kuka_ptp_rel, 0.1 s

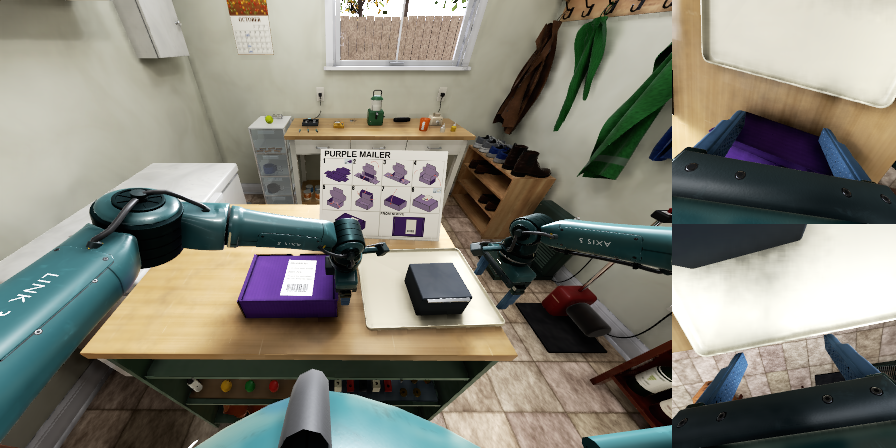R joints 94 67 -123 83 -84 60 -74, 447 -465 17, 0 0 -100, 100 -4 0, 100. L joints 88 2 -110 82 -105 67 -8, 477 -62 52, 25 -3 -97, -97 7 -25, 95. Torso joints 479. Base. Camera 115 -8 539, 78 -7 -63, -9 -100 0

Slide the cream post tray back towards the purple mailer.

R: PTP_REL {A1 0.02, A2 -0.17, A3 0.03, A4 0.47, A5 -0.27, A6 0.01, A7 0.71}
L: PTP_REL {A1 0.10, A2 0.56, A3 -0.06, A4 0.55, A5 -0.09, A6 -0.08, A7 0.01}
